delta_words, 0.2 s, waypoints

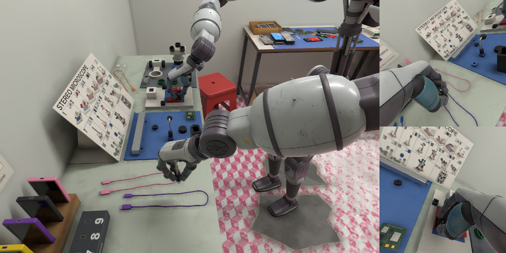R -61 618 965, 0 100 -2, -99 1 14, 15, tips 21 38 153, 34 73 154, 9 74 154. L -38 565 434, 0 100 0, 94 0 -34, 5, tips 21 -44 152, 33 -68 154, 8 -71 153. Base. Camera 1478, 0 65 76, 100 1 0

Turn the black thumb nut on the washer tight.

R left 1 down 1 tipaway 1 cw 27 close 15t502512497i499495499m500497499 L right 0 close 5t502477491i498513495m500512494 B500500500
